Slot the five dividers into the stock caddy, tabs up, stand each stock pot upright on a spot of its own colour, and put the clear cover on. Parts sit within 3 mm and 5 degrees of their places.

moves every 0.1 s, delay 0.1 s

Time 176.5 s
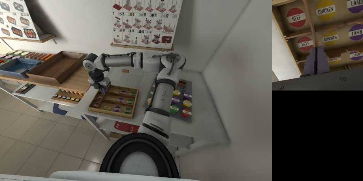C549 R447619347500600498598500482003e535552330

R500506500
R500506500
R500506499
R500505499
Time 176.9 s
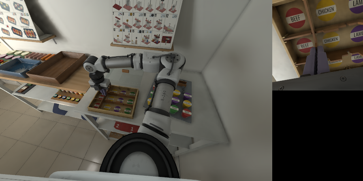C549 R447622347500600499598500482003e535552330

R500505500
R500506500
hold
R500502500
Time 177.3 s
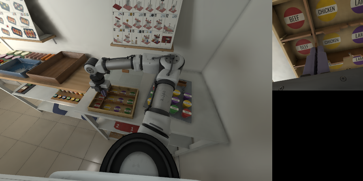C549 R447624347500600500598500482003e535553331

R500501500500500500500
hold
R500502500500500500510
R500502500500500500507
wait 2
R500500500
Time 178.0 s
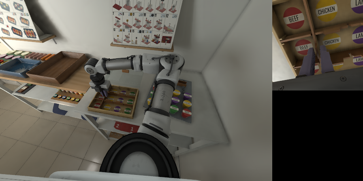C549 R447624347500600499598500482013e535553331

R500493500
R501485500
R511478503500497500500
R525474507500492500500e521488486
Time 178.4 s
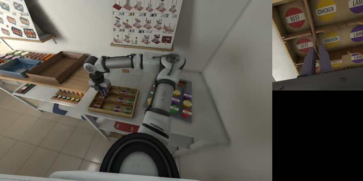C549 R448620347500600500598500482010e536552330

R540480511500488500500e532493481
R550490514500485500500e539501478
R554498515500483500500e540508477
R555501515500483499500e538509476
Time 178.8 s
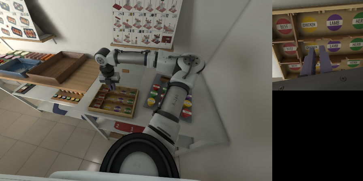C549 R465613352499600500600501500010e548550323

R555501515500483499500e535510475
R555500516500483499500e532509474
R555500516500482500500e529509474
R555500516500483500500e526509475
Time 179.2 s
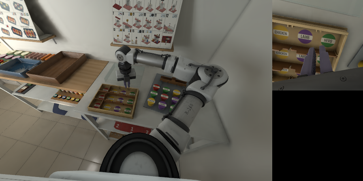C549 R488613359500600500597500525010e563554312

R555500515500483499500e523508476
R554500515500483499500e519508478
R554500516500483500500e517508479
R555500516500483500500e514508482
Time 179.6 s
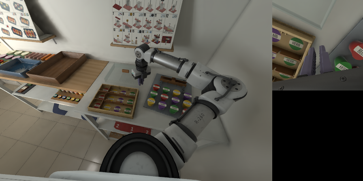C549 R511613365500600500588500548010e573558302

R555500516500482499500e512505483
R555500515500482499500e510505485
R555499515500483500500e508506488
R554499516501483500500e507505489
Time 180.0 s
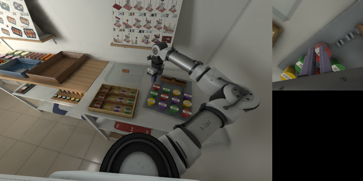C549 R535613372500600499573501569010e579561295

R554500516501483500500e505504492
R554500515500483499500
R554500515500483499500
R552500515501483499500
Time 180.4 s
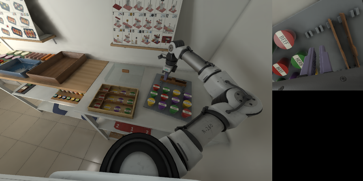C549 R558614379500600499554501584010e581563292

R542500513501486500500e498500504
R529499509500490500500
R515499505500495499500
hold
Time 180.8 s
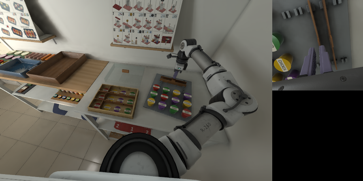C549 R574614383499600500538501593010e580564294

R501500501
hold
R500500500
R500504500
R500510500
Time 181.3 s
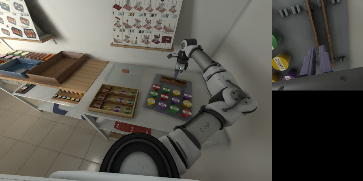C549 R574614383500600500538500593010e580564294

R500516500
R500519500
R500518500
R500515500
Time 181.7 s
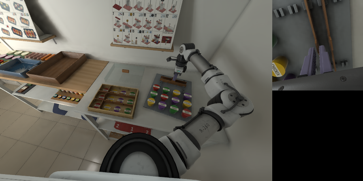C549 R574621383500600500538500593010e581567294

R500509500
hold
hold
R500500500500500500490
hold
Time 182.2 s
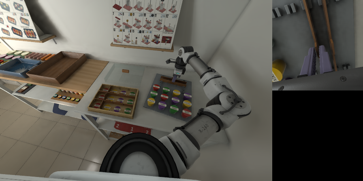C549 R574624383500600500538500593010e581570294

hold
hold
R500499500
R500493500
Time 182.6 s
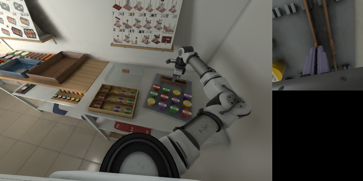C549 R574624383500600500538500593003e581570294

R500484500e499489499
R497470499e498482499
R492458497500502500500e497477499
R477464492500508500500e499481496
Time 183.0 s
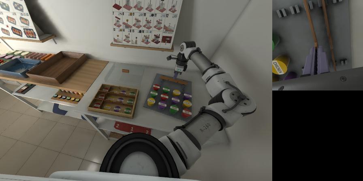C549 R574615383500600500538500593003e580565294

R459482486500515500500e502489493
R449497481500518500500e503494493
R446502480500519501500e502496495
R445503480499520501500e500496498
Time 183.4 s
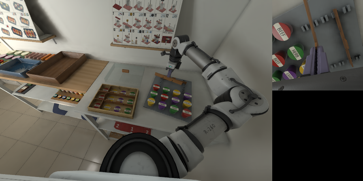C549 R557607377501600501556499583003e581560291

R444503480499520501500
R444503480500520500500
R445502480500520500500e494495509
R445502481499520501500e492491511
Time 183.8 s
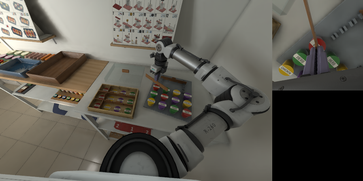C549 R533608368501600501578499563003e580558292

R445502481499520501500e490489513
R445503480500520501500e487490516
R445503480500520500500e485491519
R445502481500520500500e482491522
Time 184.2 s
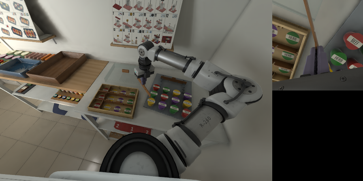C549 R510609360500600500593499538003e576554297

R445502481500520501500e479489523
R445502481500520501500e476488524
R446502480500520501500e472488525
R446502481500520500500e469488526
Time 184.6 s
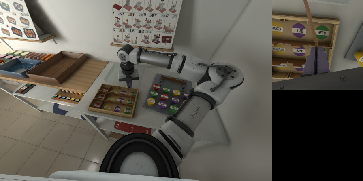C549 R487610352501600500600499510003e567549307

R447501481500519501500e469501529
R457501485500516501500e474509526
R470501489500511501500e482507517
R484500494500506500500
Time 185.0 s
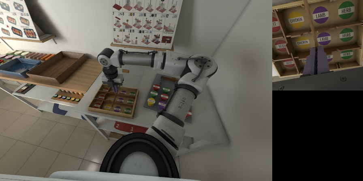C549 R467611345500600500599500485003e554548318

R494500498
hold
hold
hold
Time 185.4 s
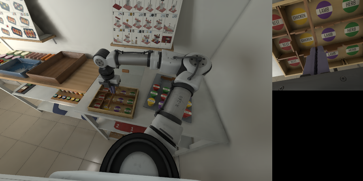C549 R464611344500600500598500482003e551548320

R500501500499500501500
R500504500498500501500
R500506500498500500500
R500506500498500500500
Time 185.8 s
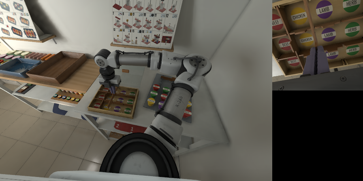C549 R465612344499600498598500482003e552549320

R500506501497500501500
R500506501497500501500
R500506500
R500505500
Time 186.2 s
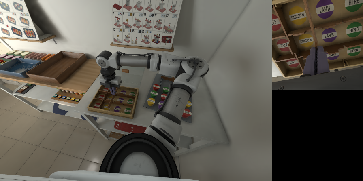C549 R464614344499600494598500482003e551552321

R500505500
R500504500
R500504501
R501503502
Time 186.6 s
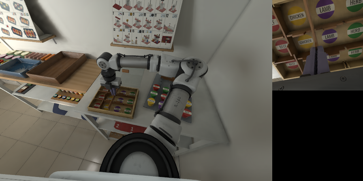C549 R464616344499600494598500482003e551553322

R501503502501500500500
R500504501502501499500
R500505500503501499500
R500506500
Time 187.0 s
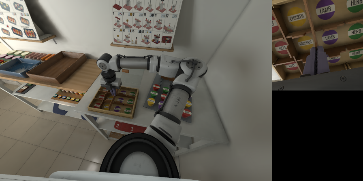C549 R464618344499600496598500481003e551553322

R500506500502500500500
R500506500502500500500
R500506500502500500500
R500506500
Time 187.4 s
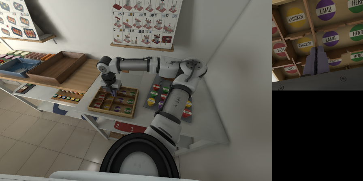C549 R464620344500600499598500481003e552553322

R500506500
R500506500e500499500
R500505500
R500505500
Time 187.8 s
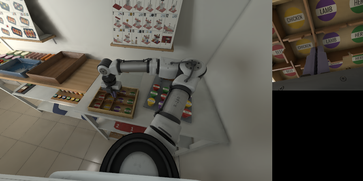C549 R464623344500600500598500481003e552554322

R500504500
hold
R500502500
hold
R500500500
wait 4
R500500500500500500510
R500500500500500500507
hold
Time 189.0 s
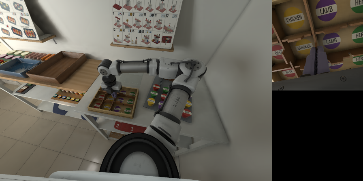C549 R464623344500600500598500481003e552554322

hold
hold
hold
R500496500
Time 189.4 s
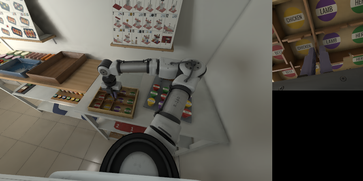C549 R464623344500600500598500481010e552554322

R500489500
R508481503500497500500
R522475509500492500500
R537479515500487500500e525496479
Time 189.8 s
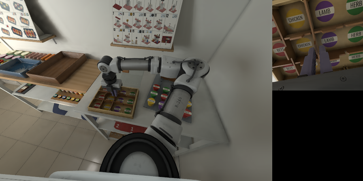C549 R467618345500600500599500485010e553553321

R548489519499484500500e530502475
R553498521500482499500
R554500522500481499500
R553500522500481500500e525512476
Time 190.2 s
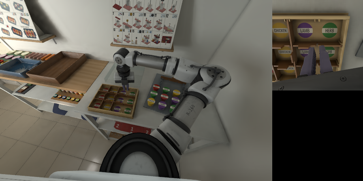C549 R487614353500600500600500508010e564554311

R553500522500481500500e521508477
R553500522500481499500
R553500522500481499500
R553500522500481500500e513509484
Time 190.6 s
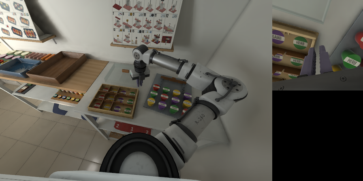C549 R509613362500600499594500535010e574558302

R554500522501481500500e511506485
R554500522501481499500e509505487
R553500522500481499500e505505493
R553499523500481500500e503505496
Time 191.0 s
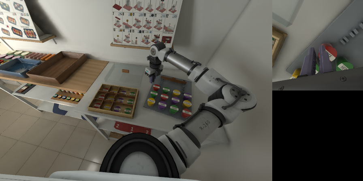C549 R532614372500600500581500559010e579562296

R553499522500481500500e502503497
R554499522501481499500e500503501
R553499522501481499500e498502504
R552500522501481500500e496503508
